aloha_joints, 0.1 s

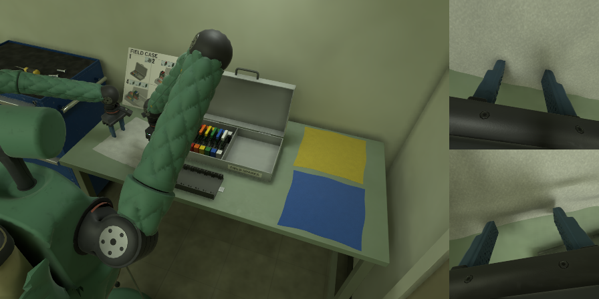R joints 134 10 -143 117 -55 41 169, 642 -8 883, 0 -1 -100, 98 -17 0, 75. L joints 105 53 -113 118 92 -77 -36, 677 241 863, 0 1 -100, -99 17 0, 50. Torso joints 562. Base. Camera -252 -603 1835, 70 22 -68, 33 -94 3
[1.838, 0.925, -1.967, 2.064, 1.614, -1.342, -0.636, 0.46, 2.332, 0.180, -2.496, 2.037, -0.963, 0.715, 2.946, 0.68, 0.562, 0.000, 0.000, 0.000]

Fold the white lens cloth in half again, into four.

[1.834, 0.925, -1.968, 2.065, 1.611, -1.336, -0.635, 0.46, 2.331, 0.164, -2.490, 2.041, -0.961, 0.707, 2.962, 0.68, 0.562, 0.000, 0.000, -0.001]
